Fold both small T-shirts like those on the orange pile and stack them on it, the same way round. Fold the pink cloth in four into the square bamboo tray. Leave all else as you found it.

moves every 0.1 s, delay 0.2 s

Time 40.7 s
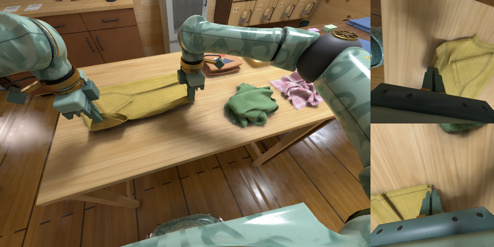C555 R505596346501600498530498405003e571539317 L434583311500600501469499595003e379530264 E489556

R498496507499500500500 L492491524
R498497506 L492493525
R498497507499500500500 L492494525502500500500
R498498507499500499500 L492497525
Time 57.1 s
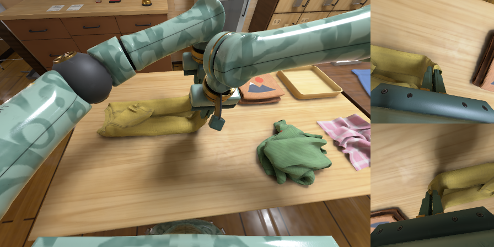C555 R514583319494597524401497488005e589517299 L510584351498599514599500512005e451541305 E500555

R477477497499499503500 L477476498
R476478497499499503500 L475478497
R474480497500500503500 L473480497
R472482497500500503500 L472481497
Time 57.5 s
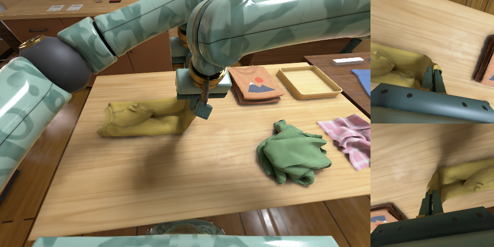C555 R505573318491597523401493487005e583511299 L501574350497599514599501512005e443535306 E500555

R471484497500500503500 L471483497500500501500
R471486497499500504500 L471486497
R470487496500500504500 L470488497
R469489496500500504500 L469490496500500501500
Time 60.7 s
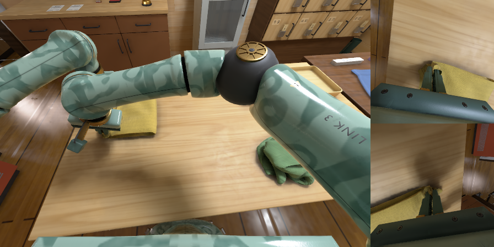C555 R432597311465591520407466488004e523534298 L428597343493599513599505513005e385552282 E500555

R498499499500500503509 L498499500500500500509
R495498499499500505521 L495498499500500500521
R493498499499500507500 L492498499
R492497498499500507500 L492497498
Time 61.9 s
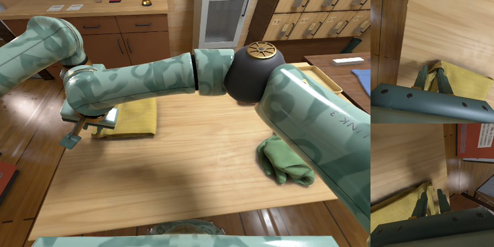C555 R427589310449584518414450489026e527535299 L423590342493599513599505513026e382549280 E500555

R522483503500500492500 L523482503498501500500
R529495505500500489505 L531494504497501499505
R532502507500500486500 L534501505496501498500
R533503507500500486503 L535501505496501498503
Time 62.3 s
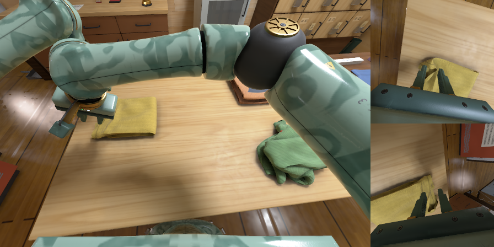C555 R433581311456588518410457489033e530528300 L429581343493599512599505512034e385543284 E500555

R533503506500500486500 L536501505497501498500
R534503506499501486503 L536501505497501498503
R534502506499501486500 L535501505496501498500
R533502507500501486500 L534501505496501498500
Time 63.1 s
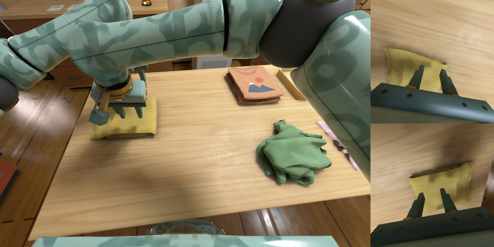C555 R461583317493598518401494490039e536519301 L458583348499600501600501509040e406542298 E500555

hold
hold
L500499500
hold
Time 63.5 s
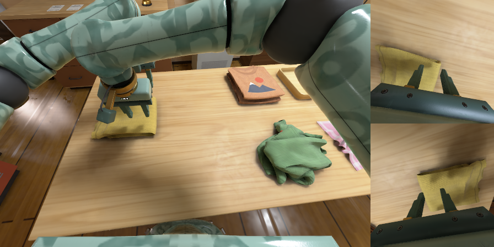C555 R464583318498598517400500490039e537517301 L462583349500600500600500509043e410541300 E500555

hold
hold
R503502498499500501500 L503503497499500501500
R506506496498500503500 L506507495498500503500
R510510494497500504500 L509512493498499504500
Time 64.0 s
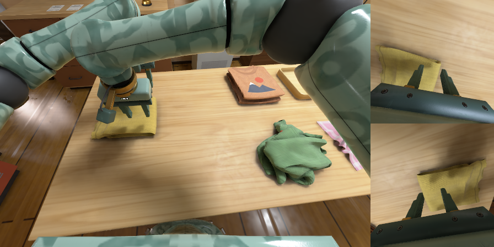C555 R464583318498598517400500491042e537517301 L462583349500600500600500509043e410541300 E500555

R512514493496499505500 L511514492498499505500
R510516493495499505500 L509517492497499506500
R508517494495499505500 L507518494497499506500e514509504
R504518497496499504500 L504519497497499504500
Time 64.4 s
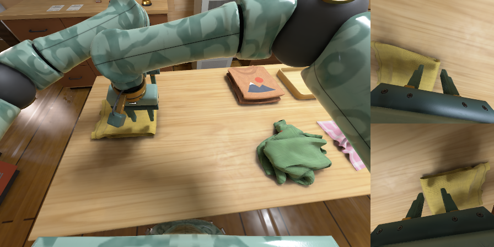C555 R468587316493599513401494490042e543520303 L465587346495600498599505510043e413542301 E500555

R501519499 L501519498
R500520499499500501500 L500520499
R500520498 L499520499
R500516499 L500517500
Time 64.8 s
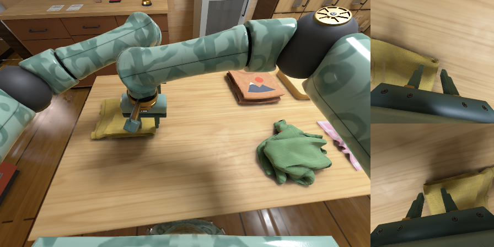C555 R470595315487599508401488489042e548527305 L467595345489599493599512511043e417546302 E500555

R500512499500500500497 L500512500500500501500
R500507499500500500509 L500506500
hold
hold
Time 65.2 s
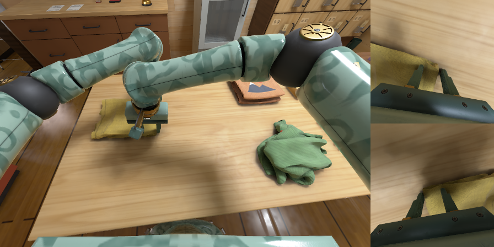C555 R470602315487599507401488490040e548531306 L467602345489599493599512511043e418551302 E500555

hold
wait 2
R499503500500500499495 L499503499500500499494
R498503500500500499490 L498503499500500499489
R498503499 L497503500
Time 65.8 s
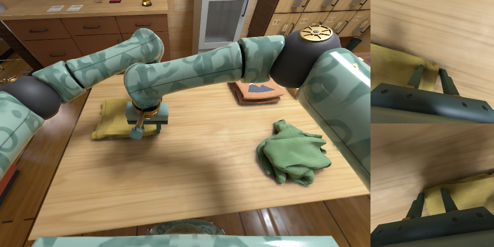C555 R470602315486599508401487490042e548532306 L467602345487599493599513511043e418551302 E500555

R499503499500500499490 L498504500500500499490
R498503499499500499490 L498504500500500499490
R498504500499500499496 L498504499500500499495
L498504499
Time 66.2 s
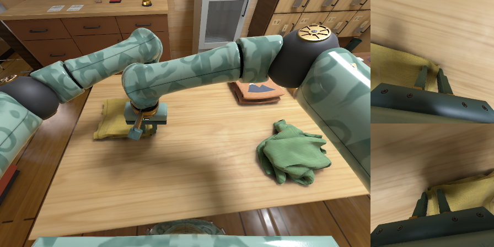C555 R469602315486599508401487490023e547531306 L466602345488599494599513511024e417551302 E500555

R499504500500500499492 L498505500500500500492
R498504499 L497505500
R498504499500500500492 L498505500500500499493
R498504499499500500492 L497505500
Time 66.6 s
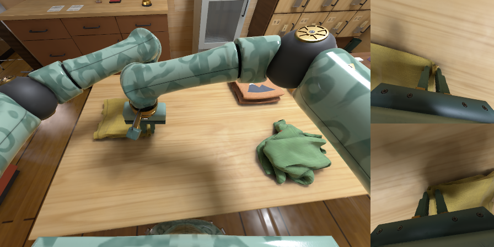C555 R468601315487599508401488490016e546532306 L465602345487599494599513511016e417551302 E500555

R497505500
L497505499500500500496
R497504499500499499494 L496505499500500500495
R496504499 L496505500
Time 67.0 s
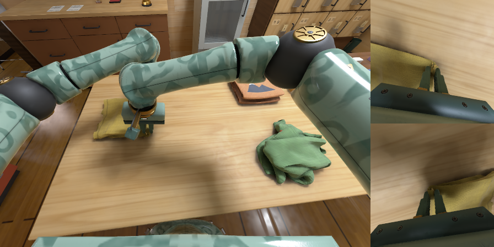C555 R467601315486599508401487490012e545532306 L464602345488599494599512511009e416551302 E500555

R496505499500500500495 L496505500
R498505499499500500495
R499504500499500500495
hold
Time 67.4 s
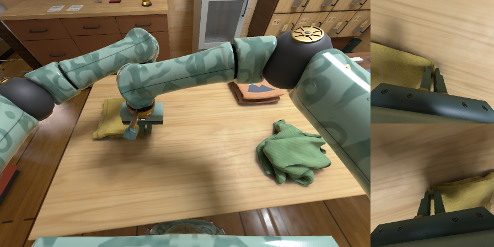C555 R466601315486599508401487489010e544532305 L464602345488599494599512511008e415551301 E500555

hold
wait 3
R497499499500500499500 L495499500
R494492499500500498500 L493492500500500499500
R491483499500500497500 L492482500500500498500
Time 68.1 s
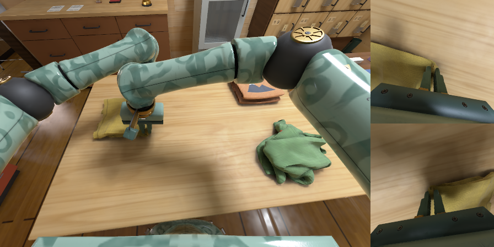C555 R466601315486599508401487489009e544532305 L463602345489599494599512511008e415551301 E500555

R491475499500500497500 L492473499500501497500
R492471499500500498500 L492469499
R493470499500500498500 L492469500500500498500
R494470500500498497500 L492470500500498498500
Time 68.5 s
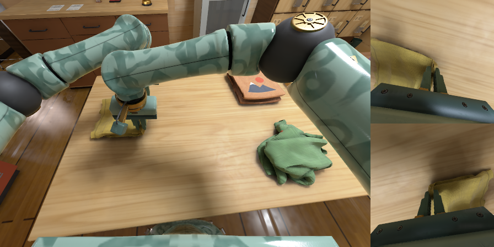C555 R463593314490599508401491490008e541527304 L460594344491599494599509510008e412547300 E500555

R495470500501497497500 L491469499501497497500
R496469500501496498500 L491468500501497497500
R497468500501496498500 L491468500500496498500
R498469501500495497500 L491469500500495498500
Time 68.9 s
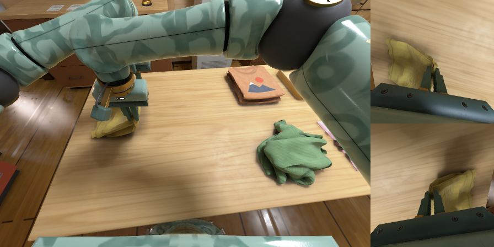C555 R461581314493599508401494487008e537520301 L457581344495600495599506513008e408539299 E500555

R498469501500495497500 L492469500500495498500
R499470502500495497500 L493469501500495497500
R500471502501495498500 L495470501500495497500
R502473503501493497500 L498473501501493497500
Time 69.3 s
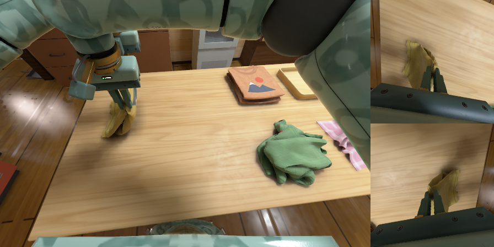C555 R460568315496600508402498480008e534513299 L453568345499600495598502520008e405531298 E500555

R504474504502491496500 L501474502502491497500
R509474506502489495500 L504474503502490496500
R514475508503489495500 L506474504502489495500
R519475510503488495500 L508475505502488495500
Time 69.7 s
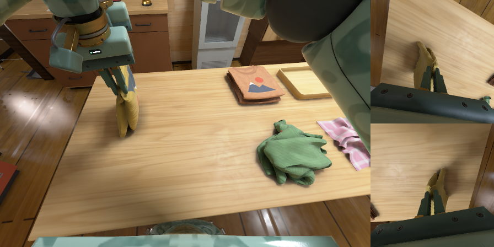C555 R461557316500600510405503470008e532507296 L453557346504600497595498530008e404523297 E500555

R523477511503488495500 L509477506502488495500
R524479511502488495500 L509479506502488495500
R524482512503488495500 L509481505503488495500
R522485511503488495500 L509484503503488494500
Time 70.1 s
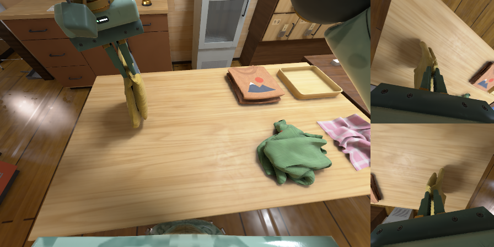C555 R469547321505599513412510454008e535503295 L456547348511599501588490546008e405517296 E500555

R520489510503488495500 L508488502503488495500
R519491511504488495500 L508491501504488495500
R517493511505488495500 L508493501505488495500
R516494510506489495500 L507493501505489495500
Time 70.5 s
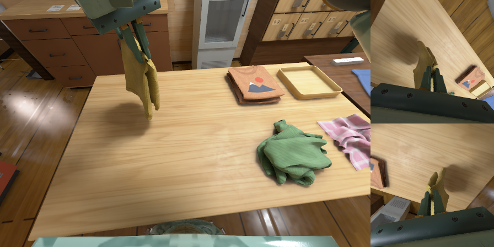C555 R478541326509598518422518440008e541500295 L459541350517598507578482559008e406515295 E500555

R516494510506489495500 L507493501505489496500
R516494511506489495500 L507494501506489496500
R515494511506489496500 L507495501506488495500
R514495510506489496500 L507495502505488495500
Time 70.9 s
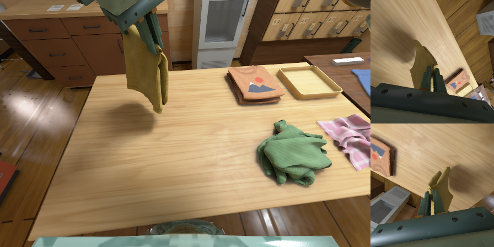C555 R484538330512595528434528430008e547500297 L462538351521596518566472570008e404514294 E500555

R515495510506489495500 L507495502505489495500
R515496511506488495500 L508495501505489496500
R515497511506488496500 L508496501505489496500
R515497511506489496500 L509497501506489496500
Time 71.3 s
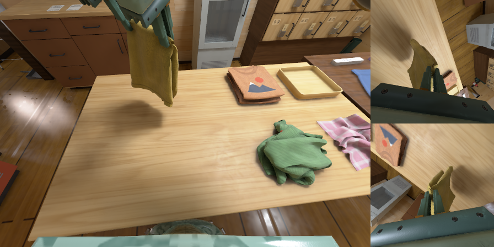C555 R491536335513592537448538424008e552501298 L465537352524593529552462577008e401514293 E500555

R515498511506489496500 L509498501506489495500
R514498511506489496500 L508498501506488496500
R514498512506488497500 L508499501506488498500
R513498512507488499500 L510499501506489499500
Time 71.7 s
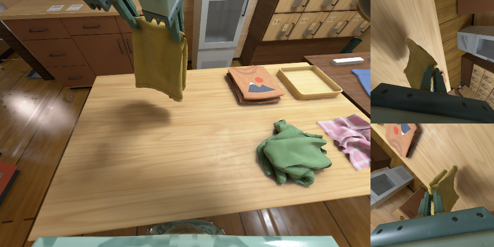C555 R497536340511588546463547420008e559504300 L469536352524588541537453580008e400514292 E500555

R514499512507489499500e521522506 L511498501506489499500
R514498512507489499500e519525506 L510498501507488499500
R513498512507488499500e519523504 L510499500507488499500
R513498512507488499500e518523503 L511499499506489499500
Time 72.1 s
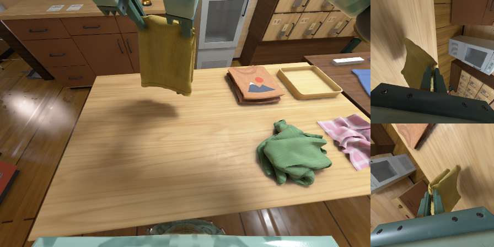C555 R502535345504583555478555419008e567511302 L473535353518584552522446581008e402512293 E500555

R513499512507489499500 L512498499506489499500
R513500512507489499500 L512499499506488499500
R513499512507488499500 L512499500507488499500
R513498512507488499500 L513499499507488499500
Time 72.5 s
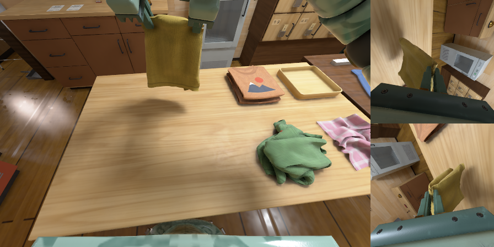C555 R508535350495578563492562422008e574521304 L477535353509578561508438578008e406509294 E500555

R513498512507489499500 L513499498506489499500
R510499510506491499500 L511499499505491499500
R507500507505494499500 L507500499504493499500
R503499503503497500500 L504500499
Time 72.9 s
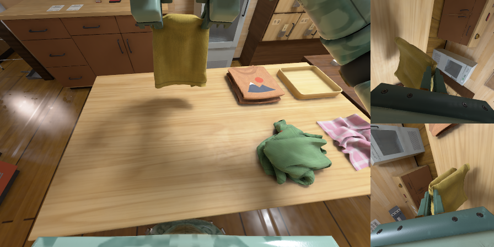C555 R513535355486572568505569428008e581531304 L482535353500572569495431572008e413505295 E500555

R501499500 L501499499
hold
hold
hold
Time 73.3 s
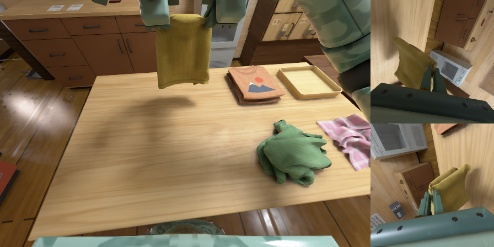C555 R514535357483570569508571430008e583535303 L484535353497570571491429570008e416503295 E500555

hold
hold
hold
hold
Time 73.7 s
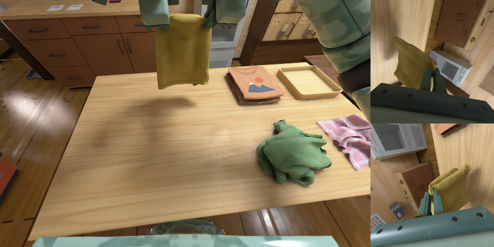C555 R514535357483570569508571430008e583535303 L484535353497571571491429570008e416503295 E500555

hold
hold
hold
hold
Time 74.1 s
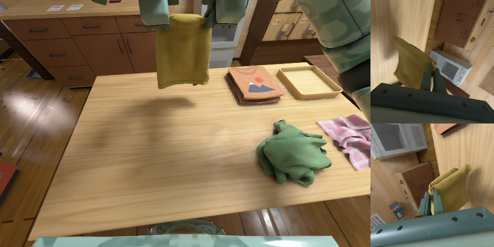C555 R514535357483570569508571430008e583535303 L484535353497571571491429570008e416503295 E500555

hold
hold
R500499499500499499500
B500498500
B501492501
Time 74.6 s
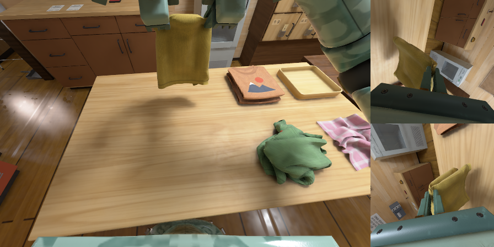C555 R514535357483570569508571430008e583535303 L484535353497571571491429570008e416503295 E500555

B502482504
B504472506
B505462507
B505453508
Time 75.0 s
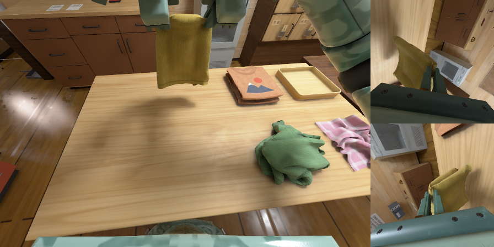C555 R514535357483571569509571430008e584535303 L484535353497571571491429570008e417503295 E500555

B506446510
B507440512
B508435513
B509431513
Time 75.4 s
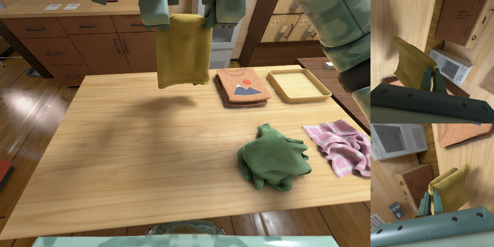C555 R514535357483570569509571430008e583535303 L484535353497571571491429570008e416503295 E500555

B509429513
B509429513
B509430513
B508433512
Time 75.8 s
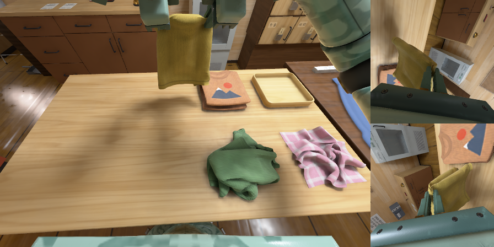C555 R514535357483570569509571430008e583535303 L484535353497571571491429570008e416503295 E500555

B507437512
B507443511
R499499499 B506450509
B505458508
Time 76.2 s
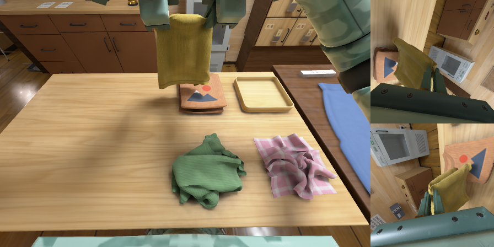C555 R514535357483570569509571430008e583535303 L484535353497571571491429570008e416503295 E500555

B504467506
B503477504
B502488502
hold
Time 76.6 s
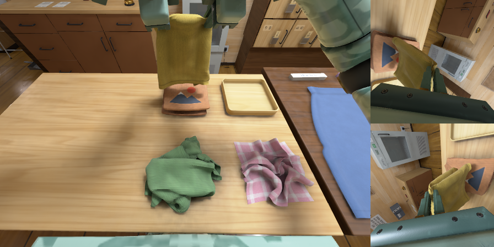C555 R514535357483570569509571430008e583535303 L484535353497571571492429570008e416503295 E500555

hold
hold
hold
hold
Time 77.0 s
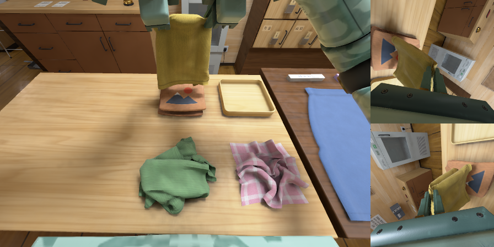C555 R514535357483570569509571430008e584535303 L484535353497571571491429570008e416503295 E500555

hold
hold
hold
hold
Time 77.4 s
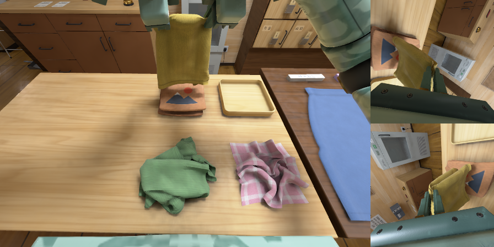C555 R514535357483570569509571430008e583535303 L484535353497571571491429570008e416503295 E500555

hold
hold
hold
hold
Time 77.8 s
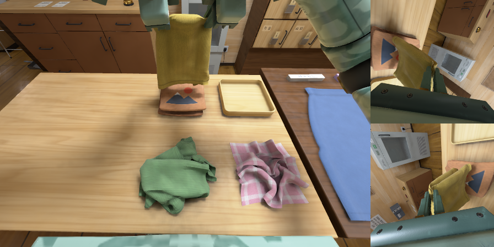C555 R514535357483570569509571430008e583535303 L484535353497571571491429570008e416503295 E500555

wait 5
R499499505501500500500 L499499506501500500500
R499499511502501500500 L498499513502501500500
R498500518504502500500 L497500521504502500500
R497500523505503500500 L497500526505502500500
R497500524506503501500 L497500527505502500500
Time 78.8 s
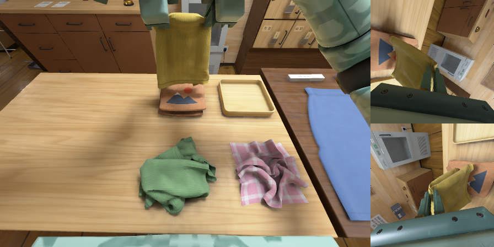C555 R514535359483570570509571431008e582535304 L484535356497570572492428569008e416504296 E500555

R497499524506502501500 L497500526505503500500
R498500523506502500500 L497501525506503500500
R498501522506503500500 L497502525506502501500
R498503520506503501500 L498503523506502501500
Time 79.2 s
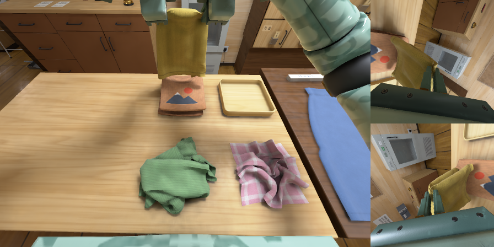C555 R513536369486565575505576435008e578538304 L482536367500565576495424565008e416510298 E500555

R499503519506502501500 L500502521506503500500
R499505518506502500500 L500505519506502500500
R499507518506502500500 L499507519506501500500
R500513517506501500500 L499513518506501500500
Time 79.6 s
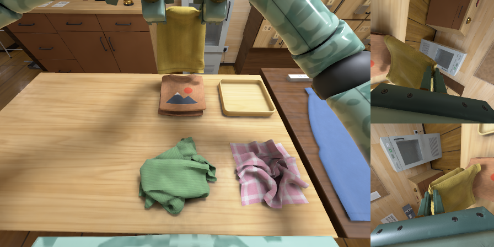C555 R512537378488559580503581441008e575541305 L482537377502559581498419559008e417515300 E500555

R501517515506500500500 L499517516506501500500
R500516512505500500500 L500517512505501500500
R500511508504500500500 L500512508503500500500
R500506503 L500505503502500500500
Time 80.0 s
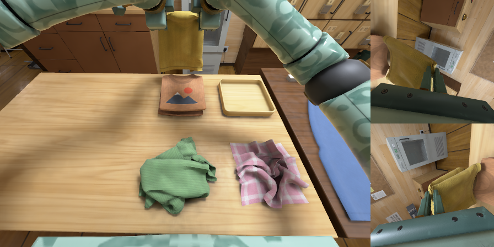C555 R512542385490553584502585447008e574545305 L481542385503553585499415553008e418521302 E500555

R501502500501500500500 L500501500
R500499499
hold
hold
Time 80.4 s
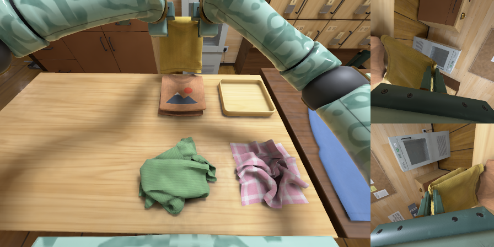C555 R512546388490550586502587450008e574547304 L481546387503550586499413550008e418524302 E500555

hold
L500499499
hold
hold
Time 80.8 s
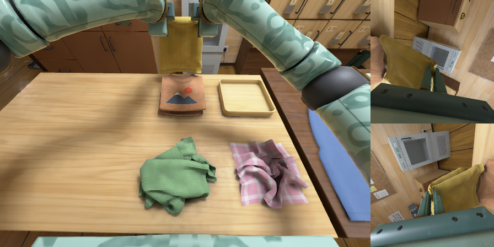C555 R512546388490550586502587450008e574547304 L481546387503550586499413550008e418524302 E500555

hold
hold
hold
hold
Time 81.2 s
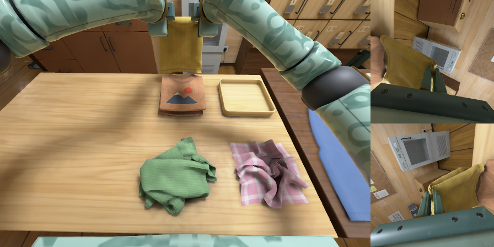C555 R512546388490550586502587450008e574547305 L481546387503550586499413550008e418524302 E500555

hold
hold
hold
hold
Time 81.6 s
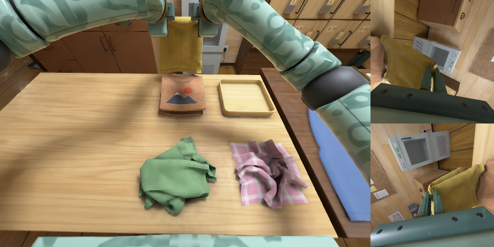C555 R512546388490550586502587450008e574547305 L481546387503550586499413550008e418524302 E500555

R500500499 L500500499
R501503497 L501503497
R502507495 L501507495
R502511491 L502511491
R502513487 L502513488
